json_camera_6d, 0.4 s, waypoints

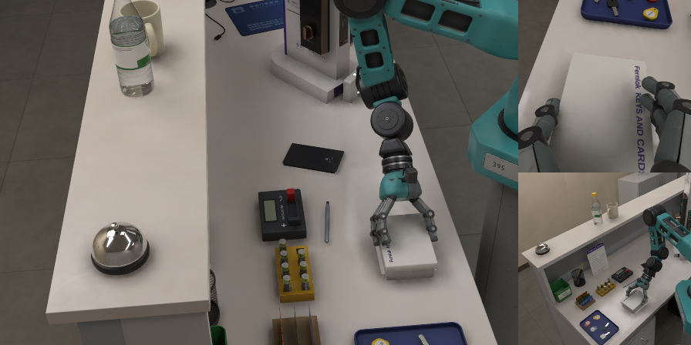R 281 123 1559, 9 98 -20, -98 5 -18, 82, tips 0 -54 122, 19 44 123, 0 43 124, -19 52 122. Camera 1894, -5 -77 -63
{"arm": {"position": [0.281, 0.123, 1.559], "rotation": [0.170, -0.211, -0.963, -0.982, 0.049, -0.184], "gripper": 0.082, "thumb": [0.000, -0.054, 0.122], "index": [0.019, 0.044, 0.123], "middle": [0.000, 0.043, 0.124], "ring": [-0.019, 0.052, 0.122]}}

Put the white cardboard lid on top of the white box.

{"arm": {"position": [0.281, 0.123, 1.559], "rotation": [0.169, -0.211, -0.963, -0.982, 0.049, -0.183], "gripper": 0.085, "thumb": [0.000, -0.055, 0.122], "index": [0.019, 0.045, 0.123], "middle": [0.000, 0.044, 0.124], "ring": [-0.019, 0.054, 0.122]}}
